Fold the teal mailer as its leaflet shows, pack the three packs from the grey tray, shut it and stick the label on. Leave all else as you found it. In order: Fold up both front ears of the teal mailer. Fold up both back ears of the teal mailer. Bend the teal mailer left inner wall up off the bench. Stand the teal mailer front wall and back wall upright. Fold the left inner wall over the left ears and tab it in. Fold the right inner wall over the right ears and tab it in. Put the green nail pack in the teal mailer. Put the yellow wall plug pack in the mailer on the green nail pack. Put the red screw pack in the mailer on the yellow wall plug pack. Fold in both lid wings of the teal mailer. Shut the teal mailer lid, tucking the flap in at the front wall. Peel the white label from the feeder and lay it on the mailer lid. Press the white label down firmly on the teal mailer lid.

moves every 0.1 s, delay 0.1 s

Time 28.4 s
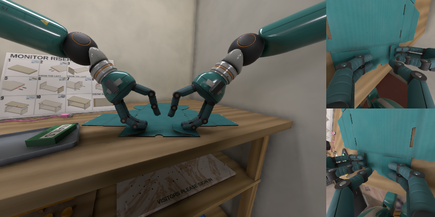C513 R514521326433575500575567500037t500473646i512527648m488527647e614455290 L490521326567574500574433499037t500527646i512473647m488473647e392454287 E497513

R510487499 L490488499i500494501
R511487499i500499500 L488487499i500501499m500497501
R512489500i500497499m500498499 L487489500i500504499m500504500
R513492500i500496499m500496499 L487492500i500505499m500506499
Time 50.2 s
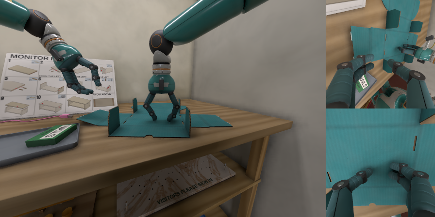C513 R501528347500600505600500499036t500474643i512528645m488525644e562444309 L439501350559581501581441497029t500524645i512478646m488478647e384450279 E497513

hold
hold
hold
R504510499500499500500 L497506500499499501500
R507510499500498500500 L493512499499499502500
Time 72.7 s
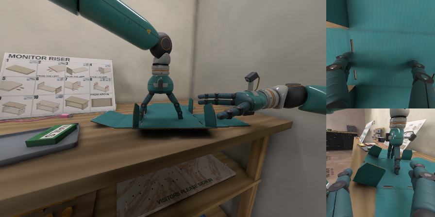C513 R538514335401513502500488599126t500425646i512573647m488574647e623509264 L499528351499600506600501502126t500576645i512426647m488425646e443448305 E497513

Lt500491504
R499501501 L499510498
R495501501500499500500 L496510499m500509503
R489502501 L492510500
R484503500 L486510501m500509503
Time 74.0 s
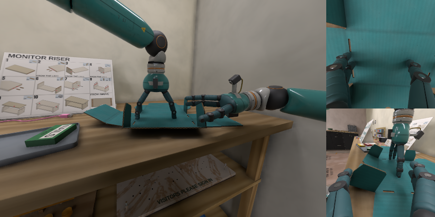C513 R527516335401512500499487599126t500425645i512573647m488574647e618512268 L497526350497600506600502502120t500567648i512426647m488433649e442447304 E497513

L508510497t500503499m500493498
L503512498t500504499
L501513498499500502500t500502500
L500512498t500501500
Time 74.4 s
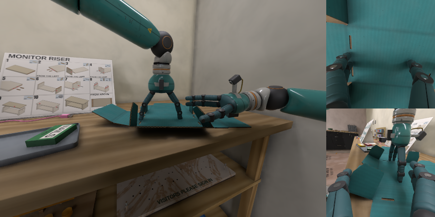C513 R527516335401513500498487599126t500424645i512573647m488574647e618512268 L499528350499600506600501502126t500572646i512426647m488427647e443448305 E497513

hold
Rt500502501 Lt500501500
Lt500502499m500499499
hold
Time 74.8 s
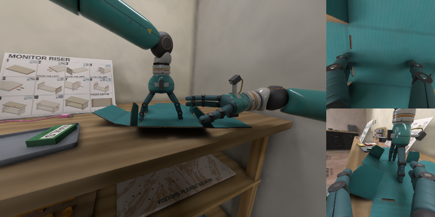C513 R527516335401513500498487599126t500424645i512573647m488574647e618512268 L499528350499600506600501502126t500573646i512426647m488427647e443448305 E497513

Lt500502499m500498499
hold
R501500501 L498512499t500502500
R501500499 L495512499499500503500t500503500
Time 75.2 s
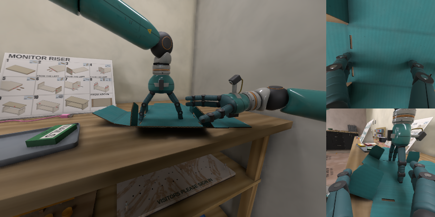C513 R527516335401513500499487599126t500425645i512573647m488574647e618512268 L499528350499600506600501502126t500574646i512426647m488427647e443448305 E497513

R501501497 L490511499499499503500t500503499
R500501496499501499500t500501500 L487511500500498503500m500497499
R500500497t500500499 L486511501t500499500m500496499
R500500497500501500500 L488510500499499502500t500497501
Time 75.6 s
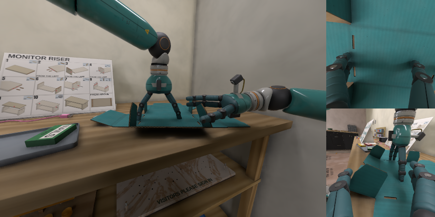C513 R527516333401513501499488599126t500426646i512573647m488574647e620512267 L496528351497600506600502504126t500579644i512426647m488427647e440447305 E497513

Rt500499500 L492510500t500496502
L495510500t500495502
Lt500494503
R500500501 Lt500493503
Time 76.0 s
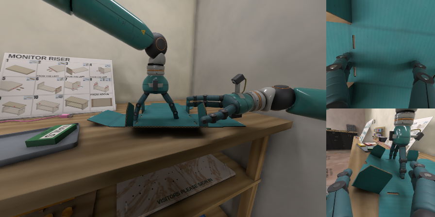C513 R527516333401513502500488599126t500425646i512573647m488574647e620512266 L494528351497600506600502505126t500579644i512426647m488426647e439447305 E497513

Lt500493503
Lt500492503m500497499
R500501502
R501501505501501500500 L497512499t500491504
R502502508e499498503 L497514499t500491504
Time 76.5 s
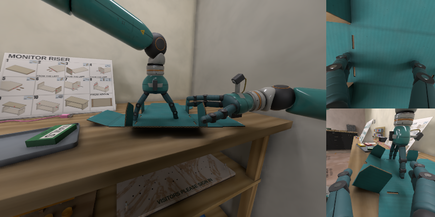C513 R528516333401513502501487599126t500425646i512573647m488574647e620512266 L494528351498600506600502505126t500578644i512426646m488425646e439447305 E497513

R503502511502501501500e497499505 L497516499t500490504
R503500514502500501500 L496518499499500504500t500490504
R501497518500500502500 L496518499t500490504m500499500
R500495523499500503500 Lt500489504
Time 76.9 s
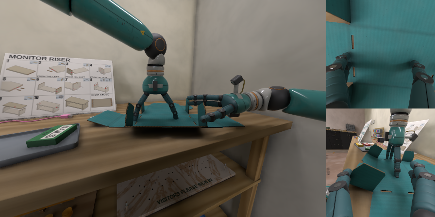C513 R529515339401511503501485599126t500422644i512573647m488574647e617512270 L494528351498600506600501505126t500577645i512425646m488424646e439448305 E497513

R500494527499500504500
R500494530500500505500t500505502 Lt500489504m500501500
R500495531502500503500t500507503 Lt500489504i500502500
R500498530505500501500t500509504 Li500502501
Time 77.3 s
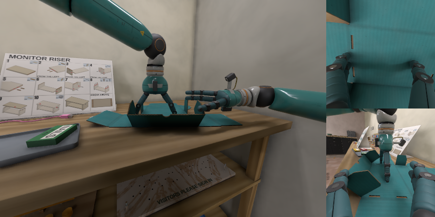C513 R529511349400504501501487599126t500418642i512573647m488574647e610512278 L494528352499600507600501507126t500577645i512425646m488424646e439448305 E497513

R500501528508501501500t500511505 Lt500488504m500502501
R500504524508501500500t500511504
R501503519504501499500t500508503 Lt500488505i500502501m500503502
R501501515498501498500 Lm500504502
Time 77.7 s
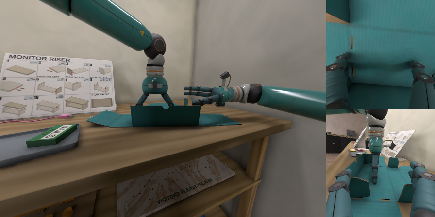C513 R529509358400504502501481598126t500426646i512573647m488574647e604510285 L494528352499600507600501507126t500576645i512425646m488424646e439448305 E497513

R501497512492501497500 Lt500487505
R501494513487501496500t500503501 Li500502501m500504502
R501498521484500494500t500501501 Lm500505502
R500505527483500494500t500497499
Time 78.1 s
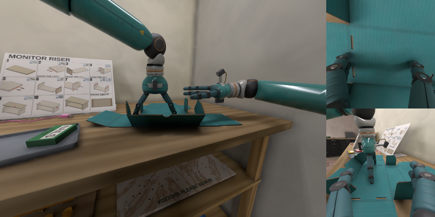C513 R529508366401511501501503600126t500430648i512573647m488574647e601504291 L494528352499600507600501507126t500576645i512426647m488424646e439448305 E497513

R499509524483502495500t500495498 Lt500487504m500506502
R500512517483503497500 Lt500486504i500503500
R500514512482503498500t500497499
R500514510483503499500 Lm500507503
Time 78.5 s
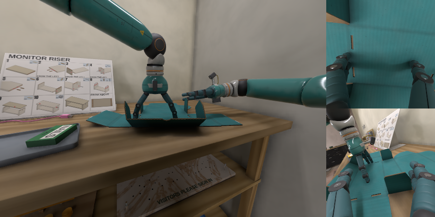C513 R529512372401515501505527596126t500426646i512573647m488574647e593499298 L494528352499600507600501507126t500576645i512426646m488424646e439448305 E497513

R499512508486503499500 Lt500485505i500502501
R500508506489502499500 Lm500508503
R500504504
Lm500509503
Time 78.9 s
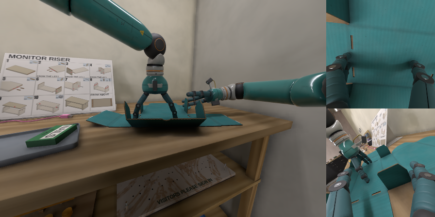C513 R529515374401516501507542591126t500425646i512573647m488574647e589497300 L494528352499600507600501506126t500576645i512426646m488424646e439448305 E497513

Lt500484506
Lm500510504
L497517497i500501501
L497513497m500510504
L497508496t500483505m500511504
L498500497
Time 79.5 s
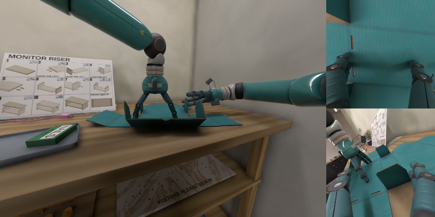C513 R529516375401516501508541591126t500425646i512573647m488574647e589497300 L494528351498600506600501506126t500575646i512427647m488426647e439447304 E497513

R500501501 L499494498
L503492499t500490503i500499499m500501500
L509493499500502502500t500498501m500494498
L514496499500503501500t500510497m500493497
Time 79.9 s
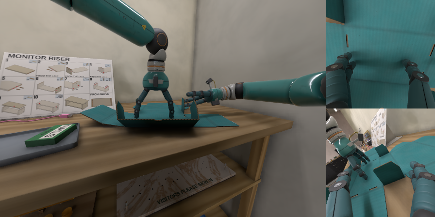C513 R529516375401516501508541591126t500425646i512573647m488574647e589497300 L495524350496600505600504504115t500561650i512427647m488432649e441446304 E497513

L515502499500502500500t500513496m500494498
L510508499t500511496
L504512500500501500500e505505501
L501514500e502504500
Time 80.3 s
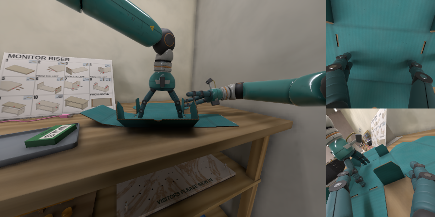C513 R529516375401516501508541591126t500425646i512573647m488574647e589497300 L499527350496600505600504502126t500574646i512426646m488426647e445447304 E497513

Re502497500 L500514500
L499515499
L498516499t500496502
L498516499t500495502
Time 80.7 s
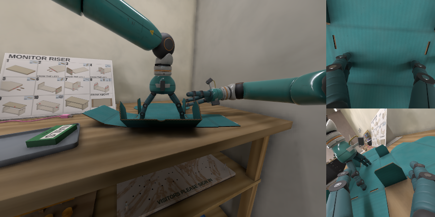C513 R529515375401516501508541591126t500425646i512573647m488574647e589497300 L500528351498600506600502501126t500578644i512426646m488425646e445448305 E497513

hold
Lt500494503m500501501
Lm500502501
R499501502 Lt500494504
R496501502499499500500 L498517499499500504500t500493503
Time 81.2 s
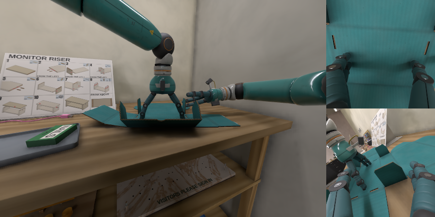C513 R529516375401516501508541591126t500425646i512573647m488574647e589497300 L500528351499600506600501501126t500578645i512426646m488425646e445448305 E497513

R493501501500498500500 L498518499m500503501
R491501500501497500500 Lt500492503
R493501498501496500500 L497518499499500505500
R495499493502496501500 Lt500491503
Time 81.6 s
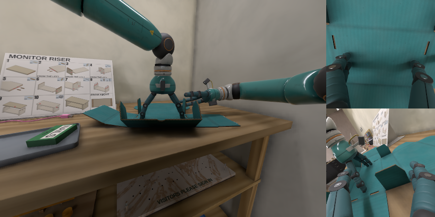C513 R526515374401516497503540591126t500425646i512573647m488574647e586496302 L500528351498600506600501501126t500578644i512426646m488425646e445448305 E497513

R499497489505497502500 Lt500490504m500504502
R501494485509499503500 Li500500501
R501491481511500505500 Lt500489504
R501491477511500506500m500492503 Lt500489504i500501501m500505502
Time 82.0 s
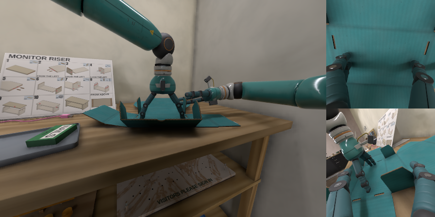C513 R525512366401511497500526597126t500425646i512573647m488583642e595501296 L500528351499600506600501501126t500578644i512425647m488424646e445448305 E497513

R500492475510501505500m500488505 Lt500488504
R500495473507501505500m500485507 Lm500506502
R500498472505500504500m500483507e523512476 Lt500487505
R500502473502500503500m500481508e521509478
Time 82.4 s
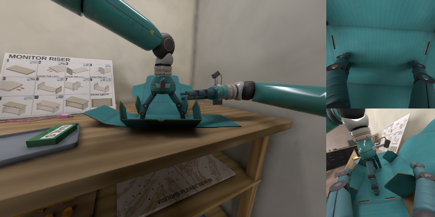C513 R525508356400505500500514599126t500425646i512573647m488582643e606507286 L500528351499600506600501500126t500578644i512425647m488424646e445448305 E497513

R500505475m500481507 Lt500486505i500502500m500507503
R500507479m500484506 Lt500485505
R500507483495499500500m500488504 Lt500485506
R500506488495499500500m500493502 Lt500484506m500508503
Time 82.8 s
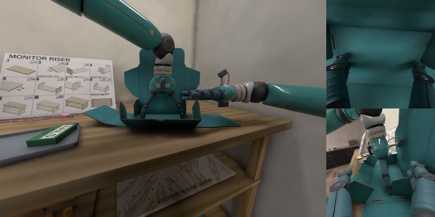C513 R525508347400504500500513599126t500425646i512573647m488568649e612510278 L500528351499600506600501500126t500578644i512426646m488424646e445448305 E497513

R499506491m500495502
R500506496496500500500m500497501 Lt500484506
Rm500498501 Lt500483506m500509504
R500505501m500499500 Li500502501
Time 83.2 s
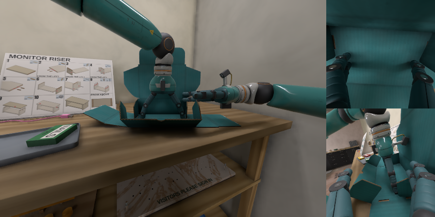C513 R525508344400504500500515599126t500425646i512573647m488569649e613510276 L501528351499600507600501500126t500577645i512426646m488424646e445448305 E497513

Lt500482506m500510504
R500505503m500500499 L496518500
R500505508498499500500m500501500
R500504515499500500500m500502500 Lt500481506m500511504
R500504522500500499500m500504499
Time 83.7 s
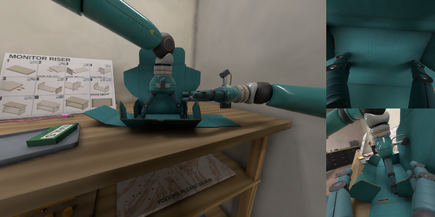C513 R525508346400504499499514599126t500425646i512573647m488568649e611510279 L501528351499600507600501500126t500577645i512426647m488424646e445448305 E497513

R501504526m500506498
R501506527m500507497 Lt500480506m500512504
R501507526497500498500m500507497
R503507525498501497500m500505498
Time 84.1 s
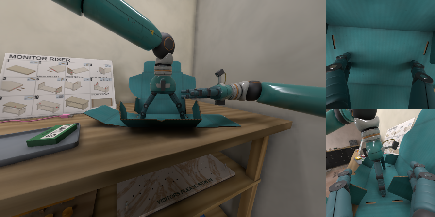C513 R525507357400505499499512599126t500425646i512573647m488575646e604507287 L501528351499600506600501500126t500577645i512426647m488424646e445448305 E497513

R508505523498504497500m500502499 Lt500479506m500513504
R519503518499509498500e511494496
R528503513500513498500m500499501
R527511512501512496500m500498501 Lm500514504
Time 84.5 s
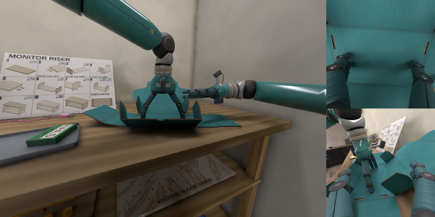C513 R533508364401509511512512599126t500425646i512573647m488577646e607505286 L501528351499600506600501500126t500577645i512426646m488424646e445448305 E497513

R521519514503508494500 Lt500478506
R514529518504503492500 Lm500514504
R507534518504500491500 Li500502501
R502531516504499491500 Lt500477506m500515505
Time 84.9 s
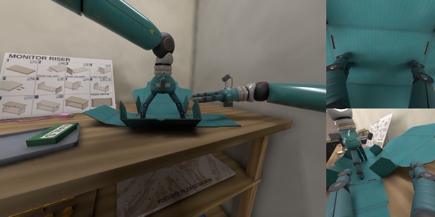C513 R540520371403519518519504598126t500425646i512573647m488575646e606505287 L501528351499600506600501500126t500577645i512426646m488425646e444448305 E497513

R501524511503499493500
R501513507501499496500
Lm500516505
Lt500476506
